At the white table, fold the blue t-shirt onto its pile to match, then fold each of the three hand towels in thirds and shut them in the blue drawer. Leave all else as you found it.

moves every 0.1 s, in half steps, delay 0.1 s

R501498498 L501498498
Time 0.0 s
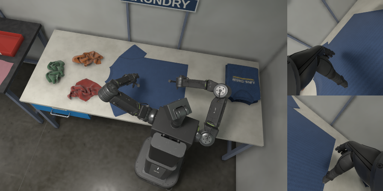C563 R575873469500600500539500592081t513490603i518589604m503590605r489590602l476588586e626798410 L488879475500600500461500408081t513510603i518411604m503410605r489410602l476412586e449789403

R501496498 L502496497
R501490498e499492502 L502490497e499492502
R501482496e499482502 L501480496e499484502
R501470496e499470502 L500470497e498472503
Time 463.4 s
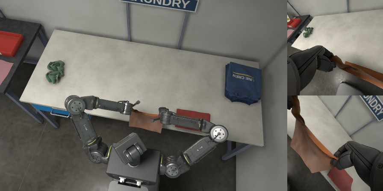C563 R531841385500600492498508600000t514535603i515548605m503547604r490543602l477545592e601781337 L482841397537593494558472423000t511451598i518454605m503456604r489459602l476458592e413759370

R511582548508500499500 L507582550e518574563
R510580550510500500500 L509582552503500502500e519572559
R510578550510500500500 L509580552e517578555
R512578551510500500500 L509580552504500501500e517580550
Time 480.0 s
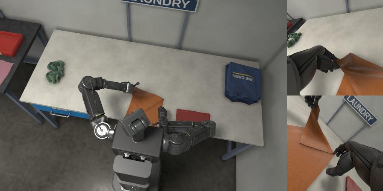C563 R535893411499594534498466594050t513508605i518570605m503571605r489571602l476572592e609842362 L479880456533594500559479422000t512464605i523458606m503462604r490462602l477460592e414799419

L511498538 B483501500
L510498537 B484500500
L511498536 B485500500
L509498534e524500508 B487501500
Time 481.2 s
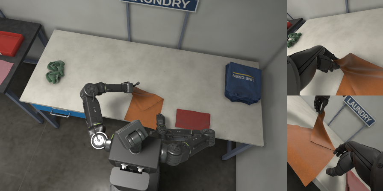C563 R531893398499594534498466594050t513508605i518570605m503571605r489571602l476572592e606842350 L479880457533594500559479422000t512464605i523458606m503462604r490462602l477460592e418800409

hold
hold
L501498498
hold
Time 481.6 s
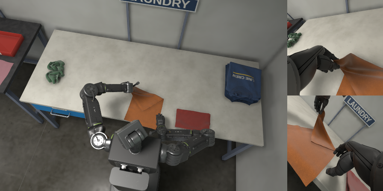C563 R531893398499594534498466594050t513508605i518570605m503571605r489571602l476572592e605842349 L479880457533594500559479422000t512464605i523458606m503462604r490462602l477460592e418800408

L500498497
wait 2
L501498498
L504498498 B500502500
L508498496 B500505500
L512500494 B500507500
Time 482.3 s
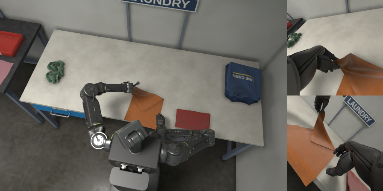C563 R531893398499594534498466594050t513508605i518570605m503571605r489571602l476572592e605842349 L479880457533594500559479422000t512464605i523458606m503462604r490462602l477460592e418800409

L518500493 B500509500
L523500492 B500511500
L529498492 B500513499
L532498491 B500515499
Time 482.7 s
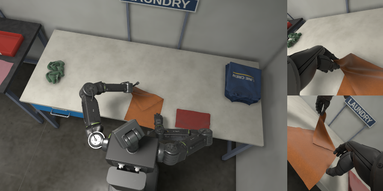C563 R526893399499594534498466594050t513508605i518570605m503571605r489571602l476572592e600842350 L479881457533594500559479422000t512464605i523458606m503462604r490462602l477460592e416801410

L536498489 B501516500
L537498490 B501516500
L537498490 B500516500
L538498489e538498506 B500516500
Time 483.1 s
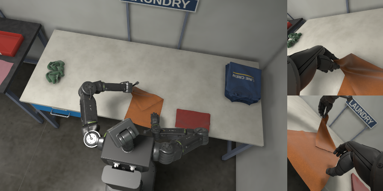C563 R520893400499594534498466594050t513508605i518570605m503571605r489571602l476572592e595842351 L478880458533594500559479422000t512464605i523458606m503462604r490462602l477460592e415801413

L537498488 B500515500
L534498488 B500514499
L532500491 B500512499
L529498492 B501511500
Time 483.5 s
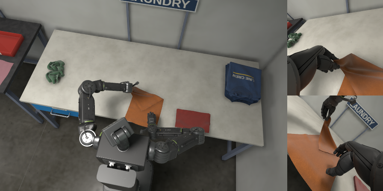C563 R515893401499594534498466594050t513508605i518570605m503571605r489571602l476572592e589842352 L478880457533594500559479422000t512464605i523458606m503462604r490462602l477460592e414801415

L523498492 B500509500
L518498493 B500507500
L511498496
B500502500
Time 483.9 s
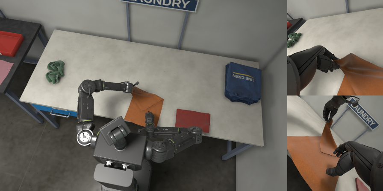C563 R511893402499594534498466594050t513508605i518570605m503571605r489571602l476572592e585842353 L478880457533594500559479422000t512464605i523458606m503462604r490462602l477460592e413802416

hold
hold
hold
R484502518506510505500e481554478
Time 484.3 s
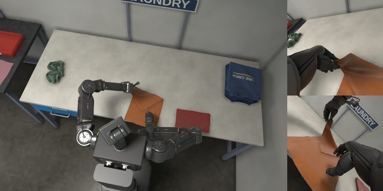C563 R511893402499594534498466594050t513508605i518570605m503571605r489571602l476572592e585842353 L479880457533594500559479422000t512464605i523458606m503462604r490462602l477460592e414802416

R471504538512520511500e454614448
R462510554516530515500e424654428
R465512561518536516500e402654427
R466514562520538517500e389634442
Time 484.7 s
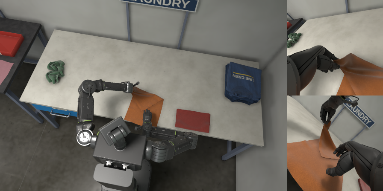C563 R506894408498592539509461592050t513508605i518570605m503571605r489571602l476572592e580855348 L479880457533594500559479422000t512464605i523458606m503462604r490462602l477460592e414802416

R463514562520540517500e383610460
R461514563520538517500e380592477
R459512564520538517500e372578484
R457512565520538517500e365568487
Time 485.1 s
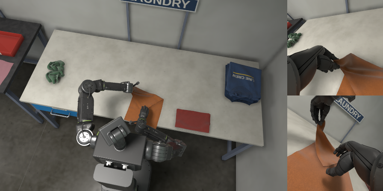C563 R500896419498587548531455583050t513508605i518570605m503571605r489571602l476572592e562874340 L479880457533594500559479422000t512464605i523458606m503462604r490462602l477460592e414802416

R458512563520538517500e361556486
R464518555521534518500e372542484
R473522547521530518500e388530483
R477528540521526518500e404522485
